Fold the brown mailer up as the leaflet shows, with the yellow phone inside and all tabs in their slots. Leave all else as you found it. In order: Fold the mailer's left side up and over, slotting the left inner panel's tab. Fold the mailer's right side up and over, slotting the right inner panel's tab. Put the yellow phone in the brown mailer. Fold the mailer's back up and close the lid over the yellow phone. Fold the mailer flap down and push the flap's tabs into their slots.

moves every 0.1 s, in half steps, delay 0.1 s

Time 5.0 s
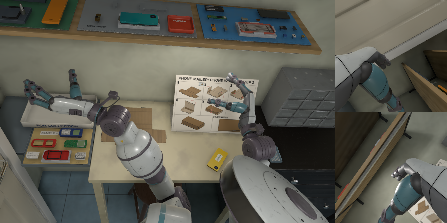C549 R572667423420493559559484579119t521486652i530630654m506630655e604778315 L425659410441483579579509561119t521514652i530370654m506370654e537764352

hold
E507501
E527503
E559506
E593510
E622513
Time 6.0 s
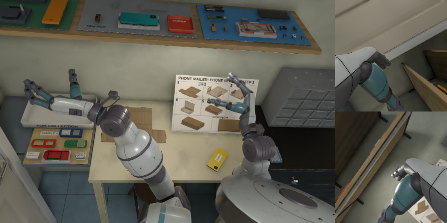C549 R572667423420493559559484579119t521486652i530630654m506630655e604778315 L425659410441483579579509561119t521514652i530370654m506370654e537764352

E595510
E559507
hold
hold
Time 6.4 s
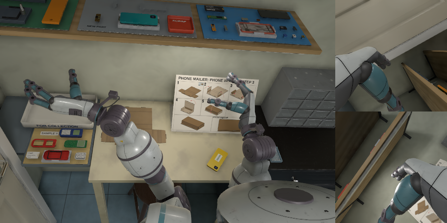C549 R572667423420493559559484579119t521486652i530630654m506630655e604778315 L425659410441483579579509561119t521514652i530370654m506370654e537764352

hold
hold
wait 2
B500500501
B505500510
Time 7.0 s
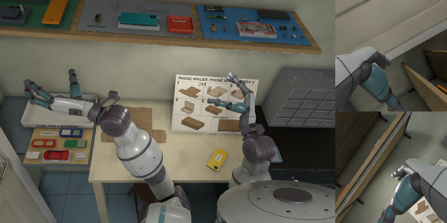C549 R572667423420493559559484579119t521486652i530630654m506630655e604778315 L425659410441483579579509561119t521514652i530370654m506370654e537764352

B512502526
B521503543
B525504553
B525504553
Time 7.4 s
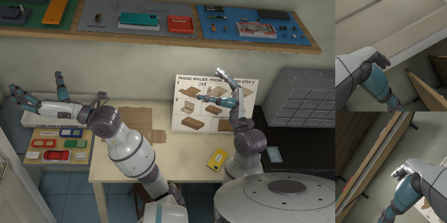C549 R558667428415493552552484584119t521486652i530630654m506630655e601778323 L412659402434483573573509568119t521514652i530370654m506370654e531764354

B520503542
B511501524
hold
hold
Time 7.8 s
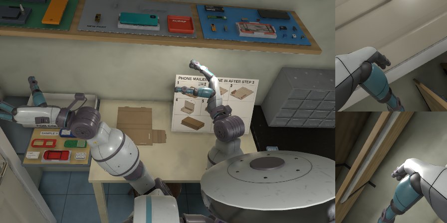C549 R539668436410493542543484589119t521486652i530630654m506630655e593778336 L397660395427483566566509575119t521514652i530370654m506370654e520764359

hold
hold
hold
hold
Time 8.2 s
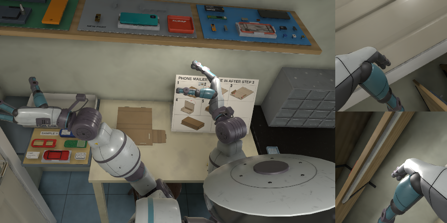C549 R541667435410493543543484589119t521486652i530630654m506630655e593778335 L399659394427483566566509575119t521514652i530370654m506370654e520764358

hold
hold
hold
hold
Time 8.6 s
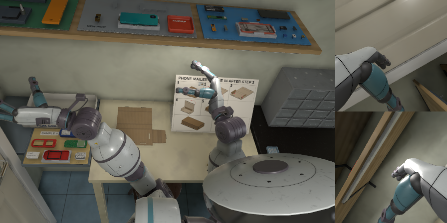C549 R541667435410493543543484589119t521486652i530630654m506630655e593778335 L399659394427483566566509575119t521514652i530370654m506370654e520764358

hold
Li498500500m500510500
Li496500500m500537493
Li493500499m501564468
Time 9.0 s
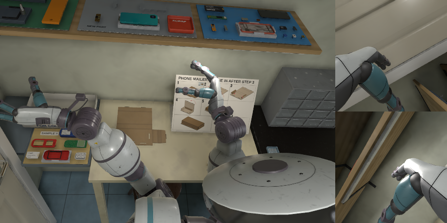C549 R541667435410493543543484589119t521486652i530630654m506630655e593778335 L398659394427483566566509575119t521514652i529370654m506377654e520764358

Li494500499m502559450
Lm503533450
hold
hold
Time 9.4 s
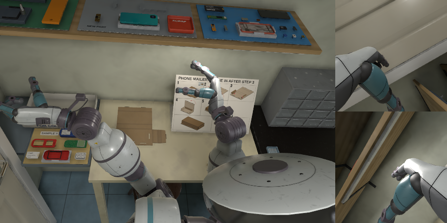C549 R541667435410493543543484589119t521486652i530630654m506630655e593778335 L398659394427483566566509575086t521514652i522371653m508445599e520764358

Lm500500497
hold
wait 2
Ri498500500m500484500
Ri495500500m500452488
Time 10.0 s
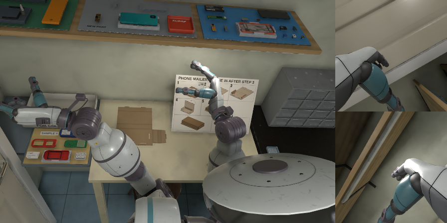C549 R541667435410493543543484589119t521486652i530630654m506630655e593778335 L398659394427483566566509575085t521514652i522371653m508445593e520764358

Ri493500499m502432459
Ri494500499m503447443
Rm503476455
hold
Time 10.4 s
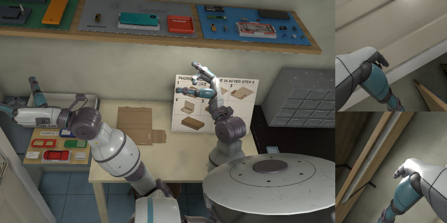C549 R541667435410493543543484589086t521486652i522629653m508556605e593778335 L398659394427483566566509575085t521514652i522371653m508445593e520764358

Rm500499494
hold
hold
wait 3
R492510499498498495500t500501500i500493502e532500510 L507510503489510502500t500499500i499507502e446538456
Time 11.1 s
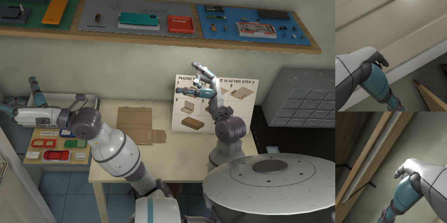C549 R541667435410493543543484589085t521486652i522629653m508554593e593778335 L398659394427483566566509575085t521514652i522371653m508445593e520764358

R482522497495494492500t500504501i500488502e562500522 L514518508475520503500t500496501i500512502e392568408
R475528497494494489500t500507501i500487501e575496527 L515526510468526505500t500493501i500514501e359574383
R476524495494494489500t500509501i500489500e576492532 L515524510468528505500t500491501i500512500e348556378
R477528498494494489500t500510500i500490500e576488532 L518526514468528505500t500490500i500510500e344538372
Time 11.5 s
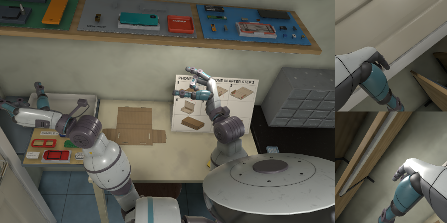C549 R537672434408500540539484591073t522492653i522615654m508554593e603778339 L401663396437493577574523563072t522508653i522385654m508445593e503775344

R477530499494492489500t500511500i500490500e574484531 L522526515468528505500t500489500i500510500e364520387
R475530499494492489500t500511500i500489500e571480532 L522528515468528505500t500489500i500510500e398508409
R474532496492492488500t500511500i500489500e569478531 L521532517466528504500t500489500i500510500e437502437
R474534496492494488500t500511500i500489500e567476532 L523532518468528505500t500489500i500510500e448500445
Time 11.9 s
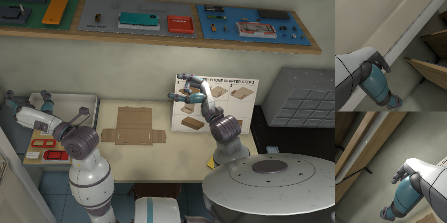C549 R531678434407509535534486593052t522506653i522602654m508554593e618775345 L406670400452510587583537541052t522494653i522398654m508445593e477780321

R471536497494494489500t499511500i500490500e563474531 L525534518470528505500t499489500i500511500e442496441
R468540498494492489500t500511500i501490500e559474531 L524538520470528505500t500489500i501511500e431492434
R467540498494492489500t500510500i500494500e550472530 L524538520470528505500t500490500i501511500e430486436
R465542497492492488500t500510500i500496500e531480521 L525540523470528505500t500490500i501511500
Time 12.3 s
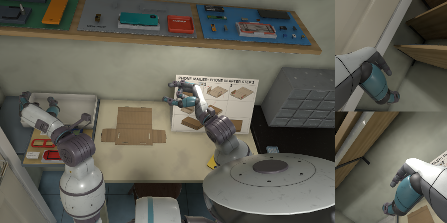C549 R525687433406517530528488595032t521520653i522589655m508554593e630770351 L412678404468527591587547516032t521480653i522411655m508445593e465780309

R463546496492492488500t500510500i500496500e509490510 L529542524469530507500t500490500i501510500
R461548496494494489500t500501500i500496500e498496506 L530546527469530507500t500490500i500504500
R459550495494494489500t501512498i502484497m500500497e493500506 L530548527470530505500t500490500i500504500
R458550497494494489500t500501500i500499500m500501500 L530548529472530506500t500500499i500501500
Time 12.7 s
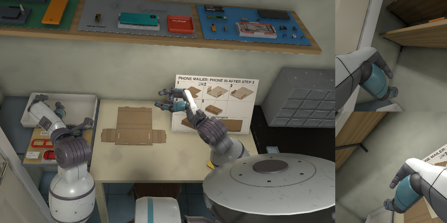C549 R517697432407526525523491597021t521528653i523584655m508554593e633768354 L419688410484545588584552488014t521468653i523421655m508445593e453776297

R458552499492492488500t500501500i500501500m500500501 L531552529471530508500t501493498i502510498m500500498
R456552498494492489500t500498501i499507502 L533554530471530508500t500499500i500501500m501500500
R456554498494494489500e489496506 L533554532471530508500t500498501
R454556497494494489500t500501500e510480523 L533556532474530507500t499499501m500500501
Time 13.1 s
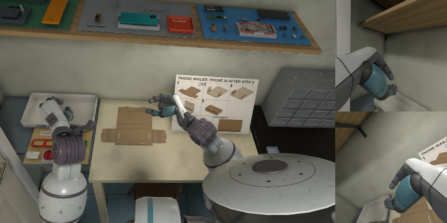C549 R508708431408535518517494598017t522531653i523583655m509554593e630768355 L426699415498562578576552461007t522464653i524426654m509445592e441770289

R455556500494494489500i500501500e514474531 L532558534476530508500t500496500
R457558500494494489500e498486521 L534558535475532510500t501489497i502511497m500500498
R455558500491494490500e483496511 L532558534475532510500t500499500i500499500m500501500
R455554500491492490500 L530558533476532508500t500496499i500503499m500500499
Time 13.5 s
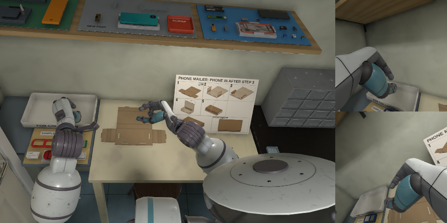C549 R498721431410542513513498599017t522532653i523584655m509554593e631765359 L434712422509576565561547436000t522457652i525430653m509445592e431762285

R455554500494492489500 L530560533477532508500t499503502i499494502m500500501
R456556502494494489500 L528560532479534511500
R456554502494494489500 L528558532479534511500
R458552503494494489500e477492515 L524556531481534510500t500501500
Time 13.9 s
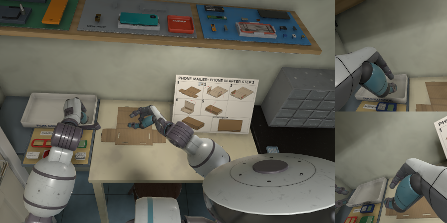C549 R488733430413549506508503600017t522532653i523584655m509554593e625764360 L441725428515586549540539417004t521460654i524424655m509446593e421753285

R461552502494494489500 L523556530484536509500
R462548504494494489500 L521556530486536509500
R464546505494494489500 L520552527487536510500
R466546506494494489500 L516552525492538510500
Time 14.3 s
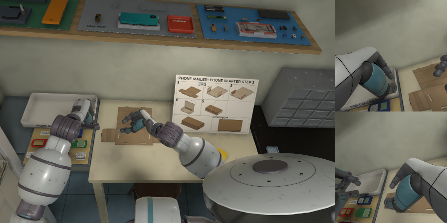C549 R480744431417556499504507600017t522532653i523584655m509554593e620763363 L446737434518592534515531406005t521460653i524424655m509446593e412743289

R466544504494494489500e478486519 L514550525495540509500
R468540505494494489500e477484521 L511550521499540508500
R471536508494494489500 L509546521504540506500
R472536506494492489500 L506546517507538505500
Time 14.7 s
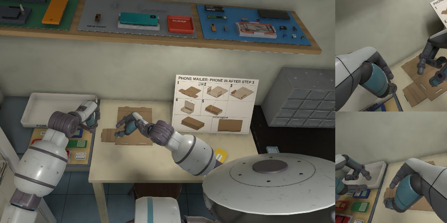C549 R473753432422562493500512599017t522532653i523584655m509554593e615761366 L449748438520595525486528405005t521460653i524424655m509446593e406735293

R474534507494494489500t500498500i500501500 L502542516512538502500t500501500i500499500
R476534508494494489500i500502499 L501542515517536500500t500502500i499498500
R476532508493494491500 L499544513520534497500
R477530508495496492500i499501500 L496540511523532496500i500499500
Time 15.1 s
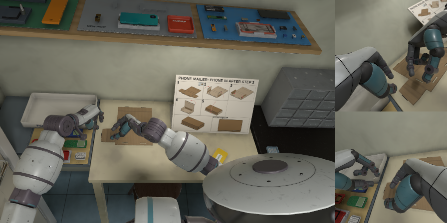C549 R468761433428568485496517598019t521530653i523585654m509554593e609758369 L450757442524593528461536415007t521462653i523423655m509446593e406735295

R479530509 L494540510526530495500
R480530507e484496502 L491540507529528492500
R483528506500500500500 L490538505529524492500
R489516506 L494522504519514495500
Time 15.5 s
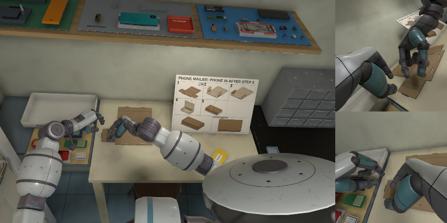C549 R463767435430569483495519598020t521530653i522586655m509554593e604756371 L449765444536585540447553434008t521462653i524422655m509446593e415746296

hold
hold
R501500498
hold
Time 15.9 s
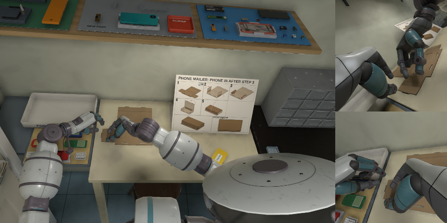C549 R462769435430569483495519598020t521530653i522586655m509554593e603756371 L448766444538582543445558440008t521462653i524422655m509446593e420751297

hold
L497502501
hold
hold
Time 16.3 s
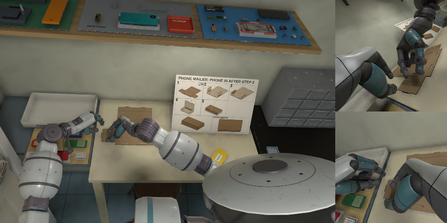C549 R462769435430569483495519598020t521530653i522586655m509554593e603756371 L448767445538582543445558439008t521462653i524422655m509446593e420751297

hold
R500510489 L505516491
R499520480500498500500 L511530487
R498528482 L511532489
R498524493 L506524496
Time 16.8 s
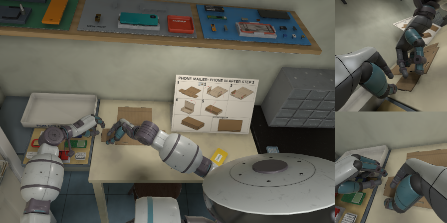C549 R462772432430569483494519598020t521530653i522586655m509554593e604758369 L450771443538582543445558439008t521462653i524422655m509446593e421752296

R500524500 L502520501
R499520502 L502518501
R500520500 L506510502
R498522499i499502500 L510508502
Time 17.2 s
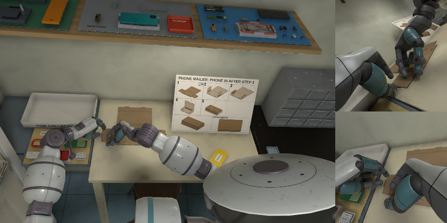C549 R462774432430569483494518598019t521530653i523584654m509554593e604759368 L450774443538582543445558439006t521460653i524422655m509446593e422754295

Ri499503500 L512506502t501504501
Ri498504501 L512506502
Lt502505501
Ri497506501
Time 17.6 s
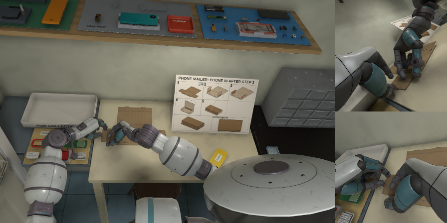C549 R462775433429569484494517598018t521530653i524583654m509554593e604759367 L452774442538582543445557439006t519460653i524422655m509446593e423754295

R497520497i497506501 Lt504505501
Ri497506501 Lt505505502
Ri497507501 L503506503
Ri496507501 L505504504t506505502
R498518499 L506504502
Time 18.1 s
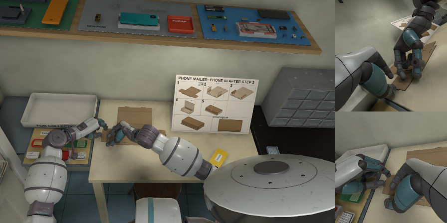C549 R462774432429569484494517598019t521530653i523584654m509554593e604760367 L452773443538582543445557439007t519461653i524422655m509446593e423754295

L506502502t507505501
Ri497508501 L506500502
Ri497508502 L506496502t508504501
Ri496509502 L506494500t509502501
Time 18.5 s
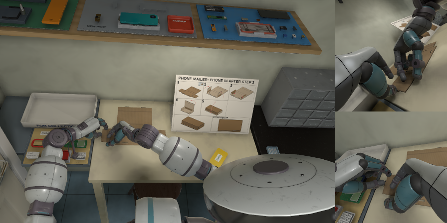C549 R462774432429569484494517598019t521530653i523584654m509554593e604760367 L453773443538582543445557439011t519465654i524422655m509446593e422754295

R498520499 L506492500t509500500
L508492501t509497500
Ri496510501 L510488502t508494499
L514488503t509491499
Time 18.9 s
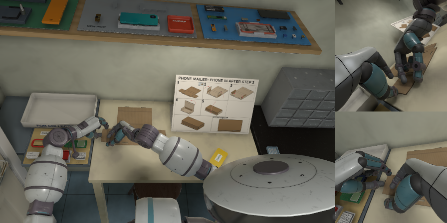C549 R462774432429569484494517598019t521530653i523584655m509554593e604760367 L454771443538582543445557440017t520471655i524422655m509446593e422754295

Ri496511501 L518488503t509489498
L521492502t509487498
Ri496512501 L523494502t510485497
L523500502t512483497
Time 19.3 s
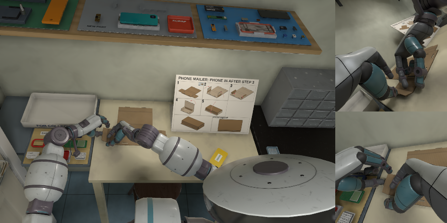C549 R462774432430569484494517598019t521530653i522585655m509554593e604759367 L455768443537582543444557440017t518471654i524422655m509446593e421753296

L522506504t512483497
Ri496511500 Lt510487497
R497516501 L495504507t497502501
R499510502i496512500 L480500501t493507502
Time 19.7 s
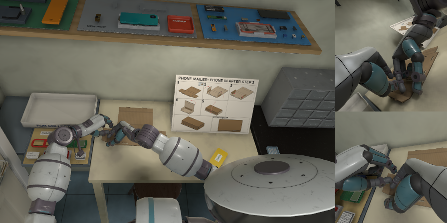C549 R462774432429569484494517598019t521530653i523585654m509554593e604760367 L459768443538582543445557439000t530454651i524422655m509446593e421753296

R499500502i496512501 L472504500t493508502
R499492502e500490511 L470508499
R501488503 L472512500t498502500
R507488503i498501500 L477516499
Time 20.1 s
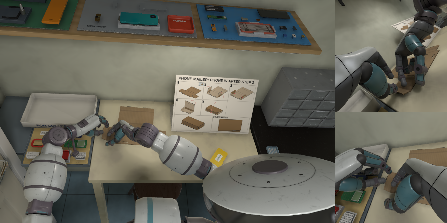C549 R462773432430569483494518598025t521530653i521596656m509554593e604759368 L453769443538582543445558439007t522462653i524422655m509446593e421753296

R519490501i501492499 L486518499
R528496500i501490499 L494518500
R523504501i501492499 L500514500
R513512501 L502510501
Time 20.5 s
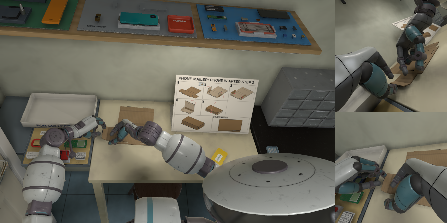C549 R466771432430569483494519598022t521530653i522589655m509554593e607758369 L451772443538582543445558439008t522462653i524422655m509446593e422754296

R504518500 L503508499
R500522500i500499500 L503506499
R500520500
R501518498 L502500501
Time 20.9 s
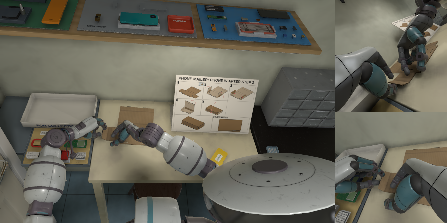C549 R467774433430569483494519598020t521530653i523586654m509554593e608760368 L451773443538582543445558439008t522462653i524422655m509446593e423755295

R501518498
hold
hold
hold
Ri498502501 L506496500500506500500
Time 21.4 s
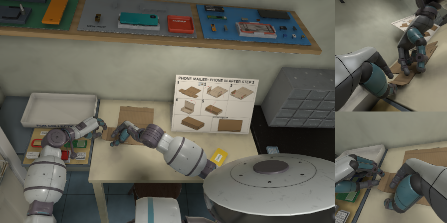C549 R467774433429569484494517598020t521530653i524585654m509554593e609760367 L451773443538582543445558439008t521462653i524422655m509446593e423754296

Ri497502501 L513490501500512500500
L514490501
L516494502
Ri497503500 L523502501
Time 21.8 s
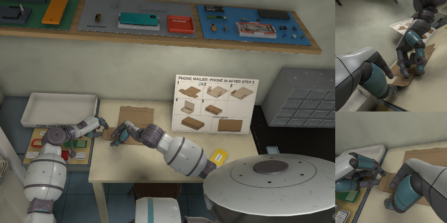C549 R467774433429569484494517598019t521530653i523585655m509554593e609760367 L453771442540582541442558442009t520463653i524422655m509446593e422754297

L525510501501500496500
L525516501505500493500t503498500
L522516500505500493500
Ri498503500 L515512499504500495500t504497500
